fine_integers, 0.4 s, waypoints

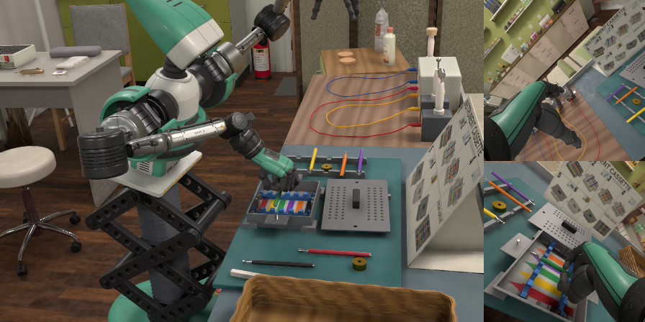R 452 -165 62, 0 6 -100, 99 15 1, 0, tips 18 35 106, 19 55 108, 7 45 64, -10 42 58, -22 41 52. L 480 281 410, 0 0 -100, -100 0 0, 96, tips 15 12 123, 21 -106 124, 4 -106 125, -13 -107 122, -28 -104 102. Base. Camera 893 -1366 765, -37 82 -43, 92 38 -8
45215,-16518,6195,-20224,-23548,-648,0,1757,3514,10611,1872,5483,10783,650,4463,6410,-1045,4173,5776,-2183,4095,5189,47984,28054,40971,22224,-22194,6,9600,1509,1203,12307,2107,-10567,12423,401,-10620,12530,-1250,-10690,12154,-2809,-10439,10221,0,0,0

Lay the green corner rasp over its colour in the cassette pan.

44820,-16298,4958,-20148,-23518,-633,4,1798,3825,10457,1975,5148,10651,649,4465,6402,-1062,4189,5767,-2121,4009,5236,48022,28048,40931,22224,-22194,3,9600,1509,1203,12307,2107,-10567,12423,401,-10620,12530,-1250,-10691,12154,-2809,-10439,10221,11,9,2
